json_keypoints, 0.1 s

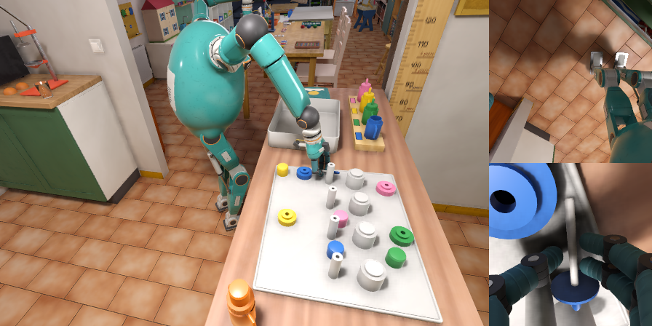R 198 -680 848, 30 -8 -95, 78 59 20, 13, tips 0 -15 145, 12 15 146, -12 15 147. L 329 331 1098, 0 -1 -100, 0 -100 1, 126, tips 0 75 145, 12 -74 147, -12 -74 147. Base. Camera -302 -1292 1475, 25 75 -61, 93 -36 -6
{"right": {"points": [161.2, -670.8, 962.3, 184.6, -690.1, 845.0, 210.4, -670.7, 851.6], "thumb": [0.0, -14.8, 145.2], "index": [11.5, 15.4, 146.5], "middle": [-11.5, 15.1, 146.6]}, "left": {"points": [329.0, 331.3, 1218.4, 328.9, 257.6, 1098.8, 328.9, 403.7, 1098.0], "thumb": [0.0, 75.1, 145.4], "index": [11.5, -74.0, 146.6], "middle": [-11.5, -74.0, 146.6]}, "base": [0.0, 0.0, 0.000]}

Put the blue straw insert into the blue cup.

{"right": {"points": [161.0, -671.0, 961.3, 187.6, -687.8, 844.8, 207.5, -673.0, 849.9], "thumb": [0.0, -10.8, 145.2], "index": [11.5, 10.4, 146.4], "middle": [-11.5, 10.1, 146.6]}, "left": {"points": [329.2, 331.1, 1218.2, 329.1, 257.4, 1098.6, 329.1, 403.5, 1097.9]}}
